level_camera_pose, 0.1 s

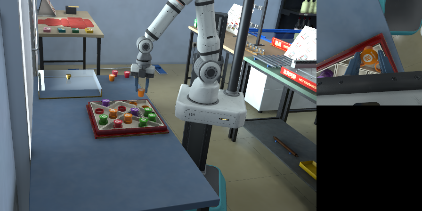R -28 610 1560, 0 100 1, 100 0 -6, 37. Base. Camera 1478, 4 40 91, 100 -9 0
R493653640500600501600500494037 B500500500

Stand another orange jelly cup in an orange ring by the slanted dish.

R497653628500600501600500494031
